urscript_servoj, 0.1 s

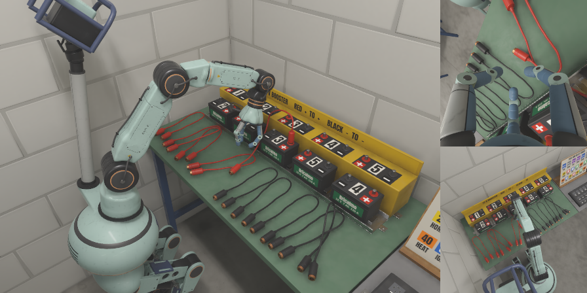R joints 14 22 77 -4 92 -19, 427 -136 146, -39 -2 -92, 92 8 -39, 43, tips 0 -30 146, 26 15 147, -26 15 146. Torso joints 126. Base. Camera -265 -962 949, 46 65 -61, 79 -61 -5
servoj([0.2509, 0.3847, 1.3406, -0.0723, 1.6008, -0.3295])
rq_move(178)
set_thumb([0.000, -0.030, 0.146])
set_index([0.026, 0.015, 0.147])
set_middle([-0.026, 0.015, 0.146])
set_torso([0.126])
set_base([0.000, 0.000, 0.0000])

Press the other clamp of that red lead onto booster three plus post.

servoj([0.1937, 0.5188, 1.3030, -0.1204, 1.6629, -0.2937])
set_thumb([0.000, -0.029, 0.146])
set_index([0.025, 0.014, 0.146])
set_middle([-0.025, 0.015, 0.146])
set_base([0.000, 0.000, 0.0001])
